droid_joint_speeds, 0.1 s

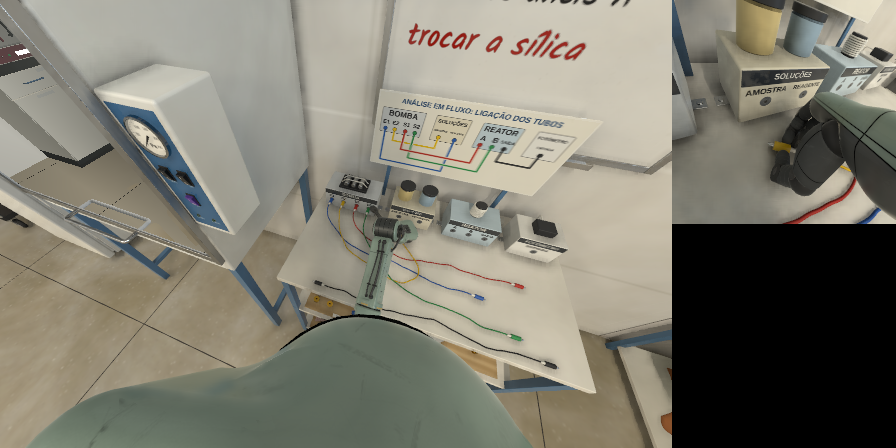R joints -2 13 100 -20 -78 56, 681 -24 -2, 23 18 -96, 64 -77 1, 4, tips 23 39 129, 24 72 131, 8 52 89, -13 48 80. Torso joints 583. Base. Camera 100 25 756, 58 21 -79, 34 -94 0

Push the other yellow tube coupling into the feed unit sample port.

[0.00, 0.00, 0.00, 0.00, 0.00, 0.00, 0.99, 0.000, 0.000, 0.000, 0.000, -0.016, 0.001, 0.000, 0.000, 0.000, 0.000, 0.000, 0.000, 0.000, 0.000, 0.000, 0.00]
